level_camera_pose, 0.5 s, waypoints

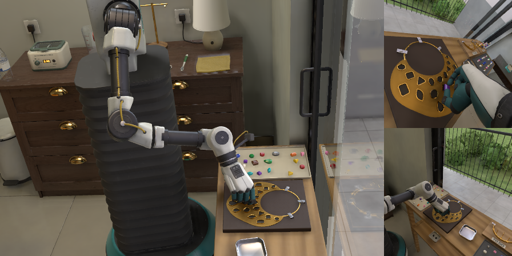R 62 1057 1177, 0 100 1, 48 1 -88, 3, tips 18 34 106, 18 59 108, 7 45 64, -10 42 57, -22 41 52. Base. Camera 1086, -6 54 84, 99 10 0
R515764544500600501548501412003t500500500i500500500m500500500r500500500l500500500 B500500500

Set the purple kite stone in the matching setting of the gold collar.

R515765544499600501549501413001t500504498i500496498 B501500500
